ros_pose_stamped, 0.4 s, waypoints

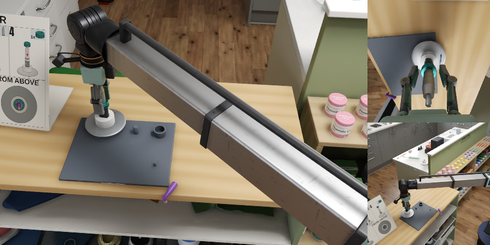R 790 -636 94, 0 0 -100, -4 -100 0, 49. Camera 537 109 762, 4 -72 -70, -100 -7 2
pose: {position: {x: 0.7900, y: -0.6356, z: 0.0944}, orientation: {x: 1.000, y: -0.021, z: -0.001, w: 0.001}}
gripper: {position: 0.0493}

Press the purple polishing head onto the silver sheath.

pose: {position: {x: 0.7755, y: -0.6181, z: 0.2046}, orientation: {x: 0.998, y: 0.047, z: -0.008, w: 0.034}}
